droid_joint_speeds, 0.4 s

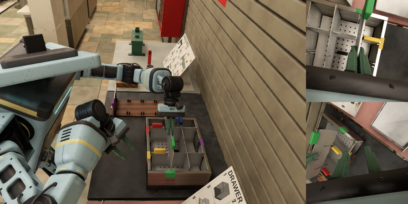R joints 120 48 -76 136 -104 96 126, 427 -167 292, 53 5 -84, -53 -76 -38, 33. L joints 100 18 -62 76 -94 86 -30, 585 22 224, 5 -46 -89, -99 -11 0, 3. Torso joints 447. Base. Camera 505 -709 938, -1 79 -61, 100 6 7

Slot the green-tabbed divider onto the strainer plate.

[0.00, 0.00, 0.00, 0.00, 0.00, 0.00, 0.00, 0.70, -0.03, -0.03, -0.06, -0.03, -0.04, -0.01, -0.01, 1.00, 0.000, 0.000, 0.000, 0.000]
